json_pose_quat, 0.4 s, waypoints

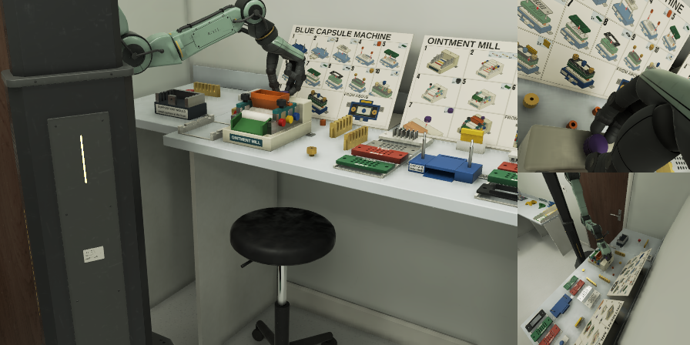R 66 -637 125, 0 2 -100, 2 -100 -2, 23, tips 20 34 149, 32 76 151, 8 76 150, -14 52 67. Base. Camera -1495 245 533, 83 -43 -35, -46 -89 -1
{"arm": {"position": [0.066, -0.637, 0.125], "rotation": [0.008, -1.000, -0.008, -0.001], "gripper": 0.023, "thumb": [0.020, 0.034, 0.149], "index": [0.032, 0.076, 0.151], "middle": [0.008, 0.076, 0.150], "ring": [-0.014, 0.052, 0.067]}, "base": [0.000, 0.000, 0.000]}

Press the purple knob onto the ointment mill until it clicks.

{"arm": {"position": [0.067, -0.618, 0.160], "gripper": 0.042, "thumb": [0.020, 0.025, 0.149], "index": [0.031, 0.088, 0.150], "middle": [0.009, 0.088, 0.150], "ring": [-0.014, 0.051, 0.073]}}
